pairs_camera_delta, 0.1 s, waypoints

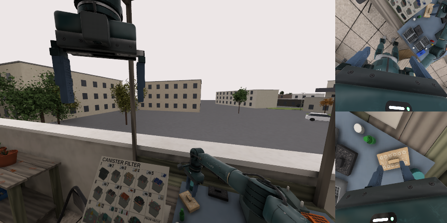R 126 434 613, -15 99 6, -40 -12 91, 46. L -113 -29 208, 0 99 14, 96 -4 29, 110. Base. Camera 607, 0 -99 -14

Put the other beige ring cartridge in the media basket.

R: position x=-5 y=+2 z=+2 rotation rx=+0.0 ry=-0.4 rz=+0.4 | L: position x=+1 y=-1 z=+0 | base forward=+0 left=+0 turn_left=+0.0
